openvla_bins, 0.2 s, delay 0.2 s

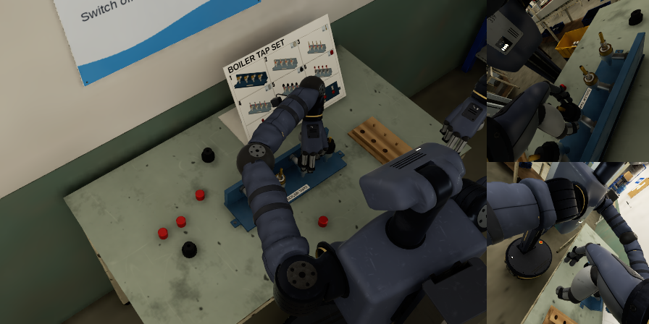R 550 -35 1318, -1 59 81, -70 57 -42, 53, tips 15 13 124, 24 81 125, 6 81 125, -10 40 66, -22 39 60. L 183 -5 1523, -1 58 81, -7 -81 58, 43, tips 15 -18 125, 24 -75 126, 6 -76 126, -10 -43 56, -22 -41 51. Base. Camera 2139, 0 -58 -81

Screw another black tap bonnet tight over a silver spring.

128 128 128 128 128 128 142 128 128 128 128 128 128 128 128 128 128 128 128 128 128 128 128 128 128 128 88 72 137 128 127 128 128 128 128 129 129 128 128 128 131 128 128 128 128 128 128
